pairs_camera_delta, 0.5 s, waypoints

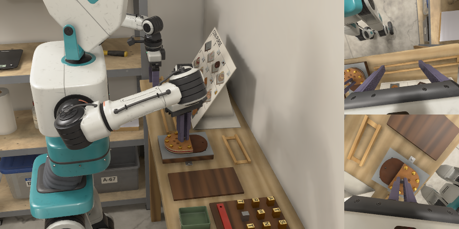R 41 82 1571, 0 85 53, -83 30 -48, 12. L -73 -112 1751, -1 85 53, -15 -52 84, 120. Base. Camera 957, 0 -85 -53

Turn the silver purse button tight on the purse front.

R: position x=+0 y=+0 z=+0 rotation rx=+0.0 ry=+0.3 rz=+0.2 grip=+15 | L: position x=+0 y=+0 z=+0 rotation rx=+0.2 ry=+0.1 rz=+0.1 | base forward=+0 left=+0 turn_left=+0.0
